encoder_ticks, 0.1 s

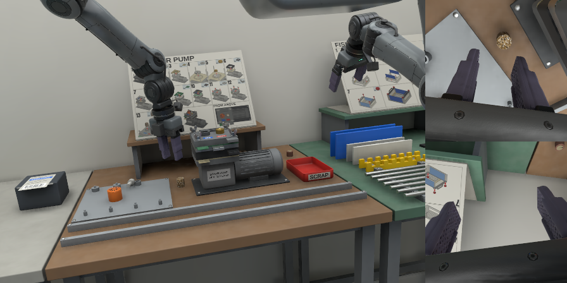R joints -19 2 5 138 -3 -82 -14, 417 -288 1135, 60 -8 -79, -17 96 -23, 94. L joints 81 55 -124 104 -44 -14 -91, 405 305 968, 8 -8 -99, -71 -70 -1, 41. Torso joints 639. Base. Camera -670 340 1268, 96 -15 -24, -17 -98 -9
1836,2066,2107,3618,2009,1113,1885,94,2974,2670,637,3234,1546,1884,1011,41,639,0,0,2048

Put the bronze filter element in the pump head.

1836,2066,2107,3616,2009,1115,1885,94,2913,2651,655,3200,1588,1859,994,41,640,0,0,2048
